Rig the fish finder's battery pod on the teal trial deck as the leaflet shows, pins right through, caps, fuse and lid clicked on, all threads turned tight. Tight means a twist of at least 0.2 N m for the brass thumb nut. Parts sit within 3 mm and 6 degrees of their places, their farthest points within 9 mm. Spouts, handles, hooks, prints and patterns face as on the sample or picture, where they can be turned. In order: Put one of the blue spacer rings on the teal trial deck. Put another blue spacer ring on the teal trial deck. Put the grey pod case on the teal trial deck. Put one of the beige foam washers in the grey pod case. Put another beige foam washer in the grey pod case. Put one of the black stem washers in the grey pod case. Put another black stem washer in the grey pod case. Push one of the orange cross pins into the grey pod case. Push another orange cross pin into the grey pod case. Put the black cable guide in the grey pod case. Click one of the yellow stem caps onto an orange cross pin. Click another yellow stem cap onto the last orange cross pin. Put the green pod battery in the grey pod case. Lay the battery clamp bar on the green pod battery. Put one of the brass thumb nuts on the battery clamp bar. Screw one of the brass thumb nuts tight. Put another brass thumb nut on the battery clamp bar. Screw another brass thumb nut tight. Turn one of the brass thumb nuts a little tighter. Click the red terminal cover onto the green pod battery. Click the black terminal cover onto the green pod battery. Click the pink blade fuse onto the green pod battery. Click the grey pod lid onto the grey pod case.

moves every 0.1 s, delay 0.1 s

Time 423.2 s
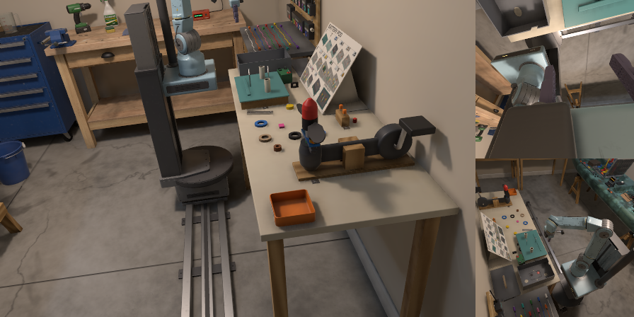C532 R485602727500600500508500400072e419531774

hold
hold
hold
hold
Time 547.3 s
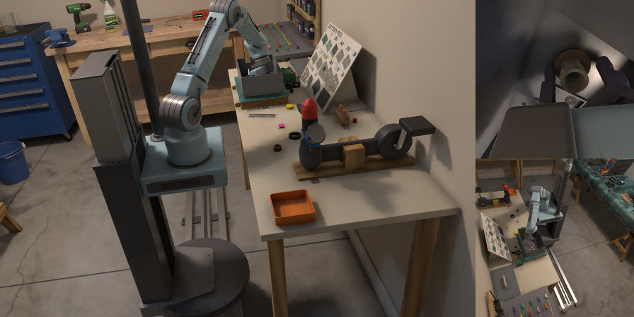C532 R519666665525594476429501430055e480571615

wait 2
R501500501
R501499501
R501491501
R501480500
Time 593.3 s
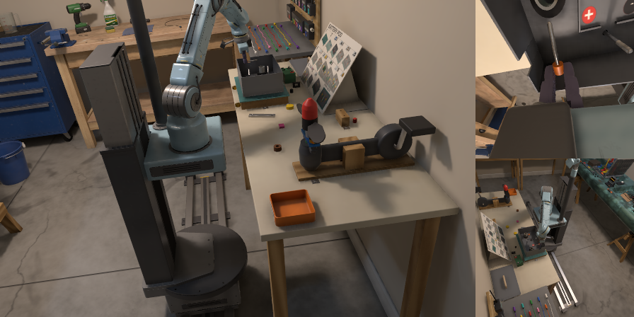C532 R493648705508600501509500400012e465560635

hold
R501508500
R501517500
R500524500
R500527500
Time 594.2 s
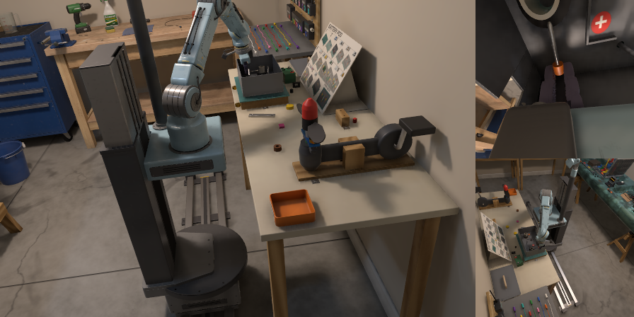C532 R493662705507600501509500400012e468565640

R507500500
R507500501
hold
R504500500
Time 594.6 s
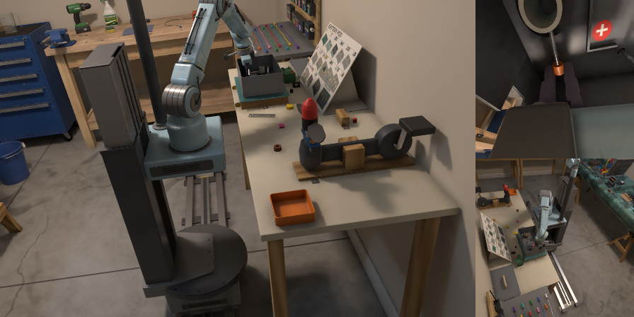C532 R495662705507600501509500400012e469566640

hold
hold
R508500500
R513500501
R515500501
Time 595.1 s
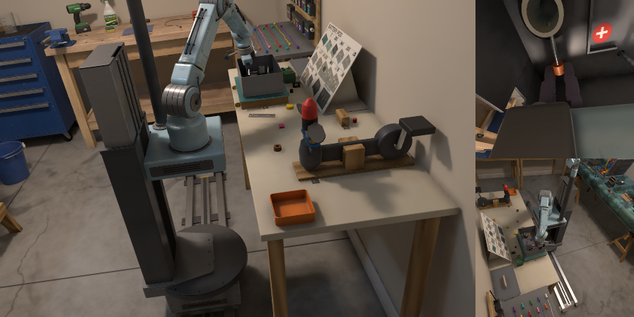C532 R496662705507600501509500400012e469566640

R514500501
R514500501
R514500501
R510500500
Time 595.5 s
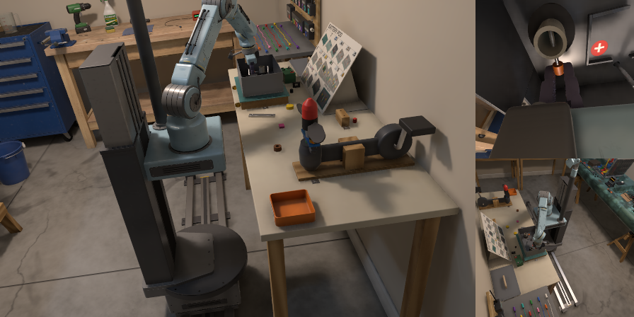C532 R501662705507600500509500400012e472568640

hold
hold
hold
R502500500499500500510
R502500500499500500508
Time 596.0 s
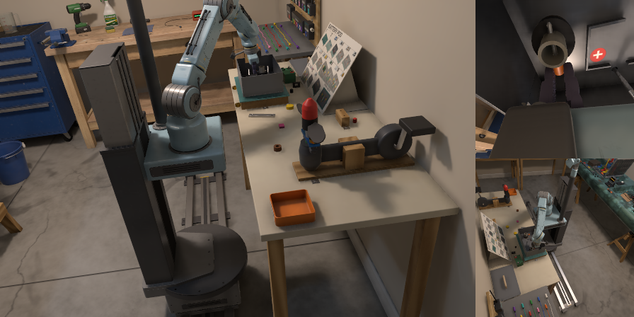C532 R503662706507600501509500400012e473569640

hold
hold
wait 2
R500500501
R500499502
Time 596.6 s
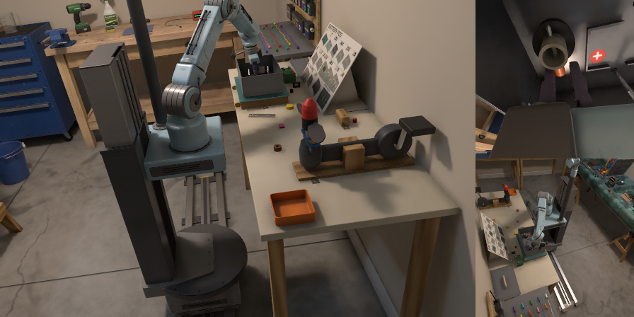C532 R503662706507600500509499400020e473569641

R500490501
R500479500
R500466500
R501459500500497500500
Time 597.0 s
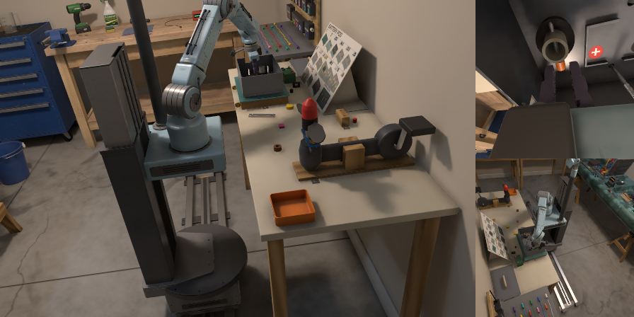C532 R503656706507600500509499400020e472566638

R505460498500487501500
R511468497500476502503
R517478495499469503500
R519487494499466503500
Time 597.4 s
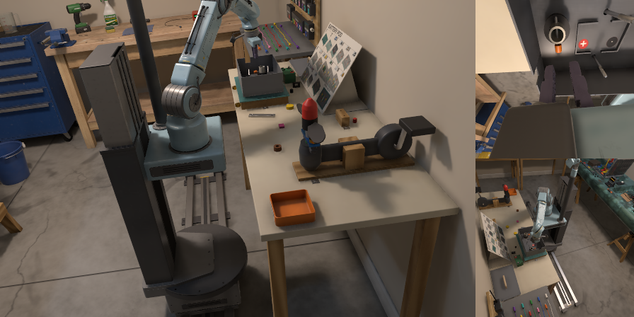C532 R506641705506600501528499404021e473562634

R520495494498465502500
R521499493498465502500
R522502493498465502500
R523504493498465502500
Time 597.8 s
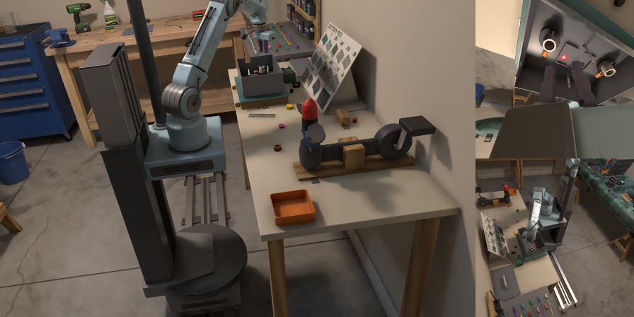C532 R515638702501600500573499431023e481565631

R522505493498464501500
R521506493497465501500
R522506493497465501500
R523507493497464500500
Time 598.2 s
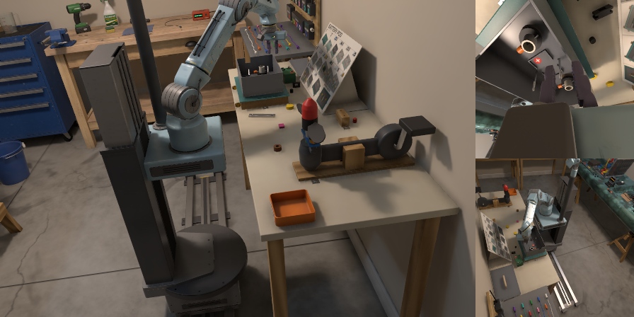C532 R524640699499600496598500478023e489570630

R522507493497464499500
R521507493497465499500
R522508493498465499500
R522509494498465499500
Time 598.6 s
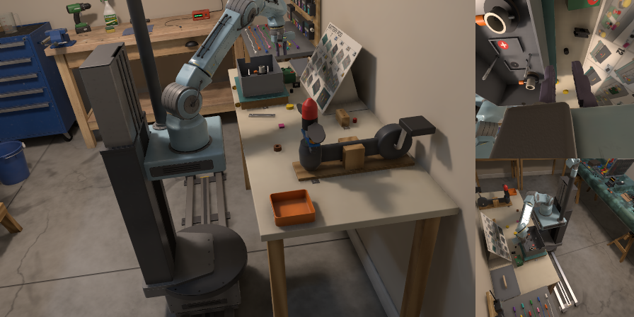C532 R534643696503600491595500532023e494575630

R521511494498465498500
R519513495498465498500
R518514495498465498500
R517516495498465497500
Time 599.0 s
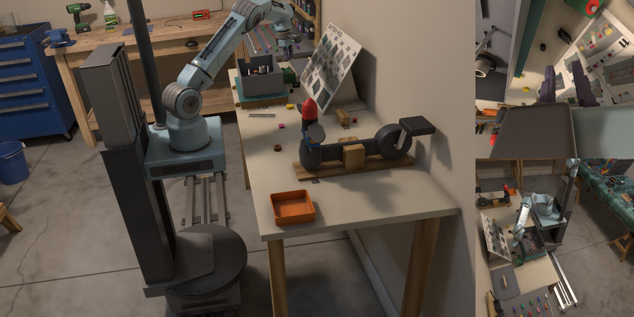C532 R543648693510599491565500576023e499578628

R515521496499466497500e515507490
R513525497500468498500
R509533498500478499500
R504538499500489499500
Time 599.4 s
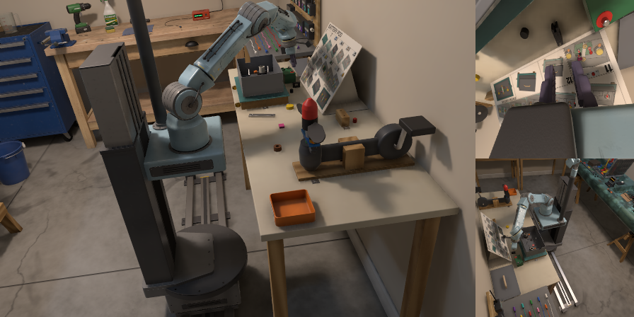C532 R550657691516599496518501598023e505582624

R501533501500496499500
R500523500
R500511500
R500503500
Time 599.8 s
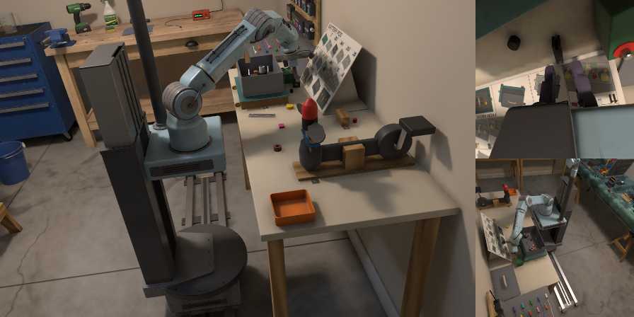C532 R551671691518598498508501600023e508587625

hold
hold
R500508500
R500516499501500501500
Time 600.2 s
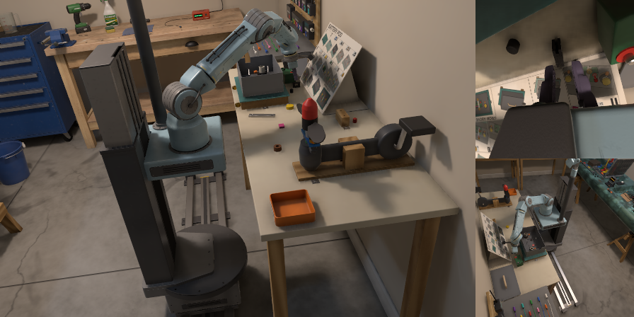C532 R551673691518598498508501600023e509588626

R500519499
R500515500
R500508500
R501502500
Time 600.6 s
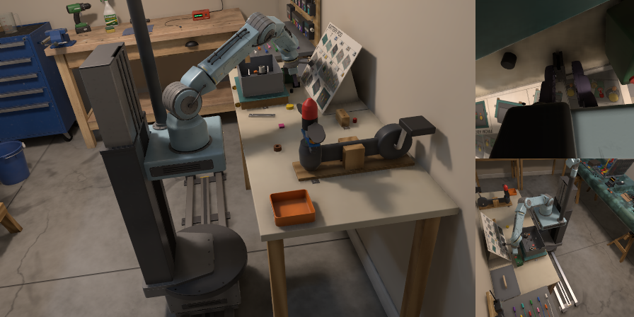C532 R551679691517599498508500600023e510591626

hold
R500500500500500500477
hold
hold
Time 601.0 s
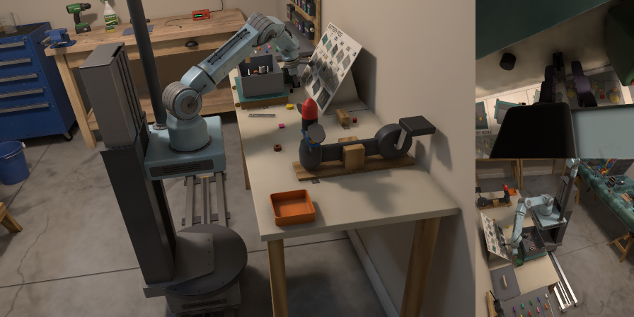C532 R551679691517599499508500600019e510592626

hold
hold
hold
hold
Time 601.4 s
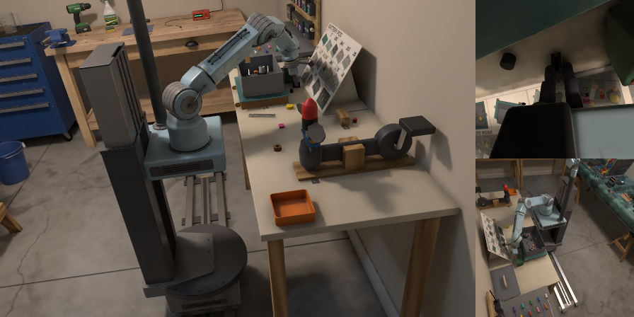C532 R551679691517599499508500600011e510592626

hold
R500490500
R500479500
R500465500
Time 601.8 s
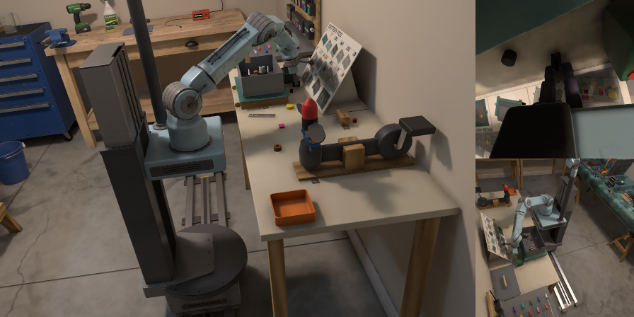C532 R551674691517599499508500600011e509589625

R499456500
R497450501
R494450503499499500500
R484453507499498500500
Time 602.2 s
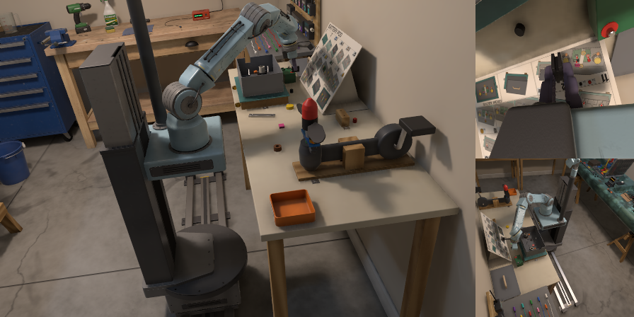C532 R550656691517598499508500600011e506582623

R473459511500497500500
R464469514500496500500
R458479516500496500500e482485503
R453483518500496500500
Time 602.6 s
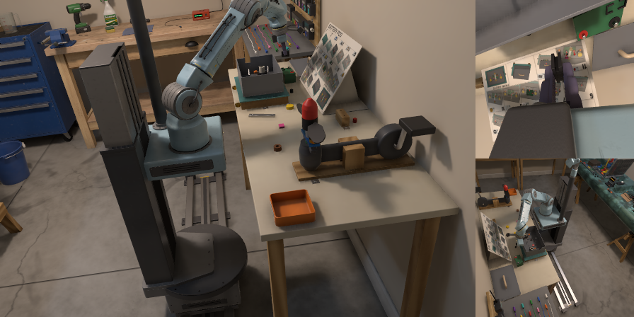C532 R538640696517598499503500600011e498572624

R453484518500496500500
R454486518500497500500
R453487518500496500500
R452491518500496501500
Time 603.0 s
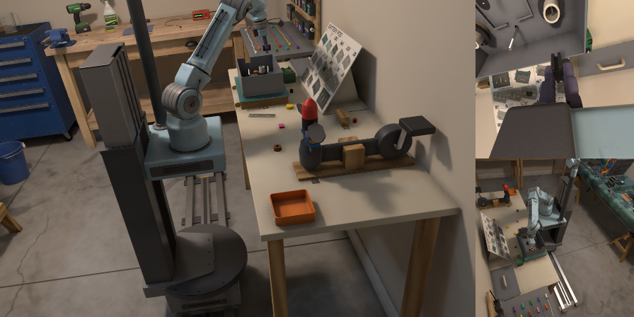C532 R517634705518598500497500600011e489567627

R454498518500496501500
R461510515500497500500
R470519511500498500500
R484522506
